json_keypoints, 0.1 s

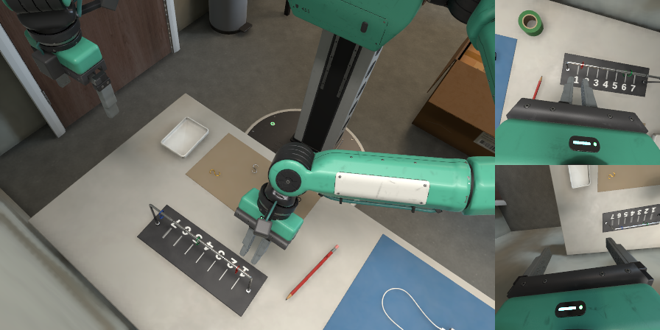R 649 -243 306, 0 0 -100, 0 100 0, 110. L 661 127 110, 48 -1 -88, -3 -100 0, 16. Camera 873 218 798, -46 -26 -85, -56 83 5
{"right": {"points": [649.5, -243.4, 425.8, 649.3, -308.4, 305.8, 649.3, -178.4, 305.8]}, "left": {"points": [603.8, 128.0, 215.4, 661.0, 108.8, 110.2, 662.0, 144.6, 110.3]}}

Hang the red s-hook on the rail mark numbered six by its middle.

{"right": {"points": [649.6, -243.4, 425.7, 649.4, -308.4, 305.7, 649.5, -178.4, 305.7]}, "left": {"points": [622.9, 122.3, 205.2, 681.2, 103.4, 100.4, 681.9, 139.3, 100.5]}}
